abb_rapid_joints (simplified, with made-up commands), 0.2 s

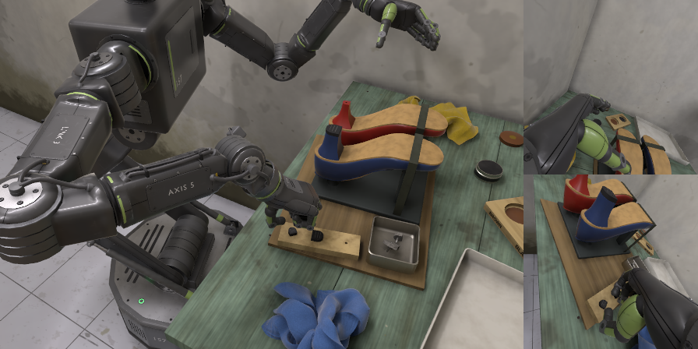R joints 99 83 -105 129 73 -51 23, 397 -276 855, -1 -1 -100, 88 47 -2, 13, tips 17 27 106, 17 67 108, 6 44 75, -10 40 66, -21 39 60. L joints 45 18 -2 104 56 -75 54, 576 120 1064, 18 -90 -40, -98 -14 -13, 96, tips 15 12 123, 21 -106 124, 4 -106 125, -13 -107 122, -28 -104 102. Torso joints 316. Base. Camera 455 -810 1474, -16 72 -68, 98 22 0
T_ROB_R: MoveAbsJ [99.0,83.2,-105.1,129.2,73.3,-50.7,23.1], v10, fine, tool0;
T_ROB_R: g_MoveTo 13.5;
T_ROB_R: Set_thumb [17.4,26.9,106.1];
T_ROB_R: Set_index [17.2,67.0,107.7];
T_ROB_R: Set_middle [6.3,43.7,74.7];
T_ROB_R: Set_ring [-9.6,40.3,66.5];
T_ROB_R: Set_little [-21.4,39.2,60.0];
T_ROB_L: MoveAbsJ [45.0,17.7,-2.3,104.4,55.6,-75.3,53.7], v10, fine, tool0;
T_ROB_L: g_MoveTo 96.0;
T_ROB_L: Set_thumb [15.1,12.0,123.1];
T_ROB_L: Set_index [21.1,-105.6,124.2];
T_ROB_L: Set_middle [3.9,-106.2,125.3];
T_ROB_L: Set_ring [-12.6,-106.9,121.5];
T_ROB_L: Set_little [-28.1,-104.4,102.2];
Set_torso [316.4];
Set_base [0.0,0.0,0.0];

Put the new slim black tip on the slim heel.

T_ROB_R: MoveAbsJ [98.7,83.1,-105.2,129.4,72.1,-50.7,24.0], v20, fine, tool0;
T_ROB_R: Set_thumb [17.4,26.7,106.1];
T_ROB_R: Set_index [17.8,66.6,107.9];
T_ROB_R: Set_middle [6.3,43.8,75.0];
T_ROB_R: Set_ring [-9.6,40.3,66.6];
T_ROB_R: Set_little [-21.2,39.2,60.0];
Set_base [-0.1,0.1,0.0];
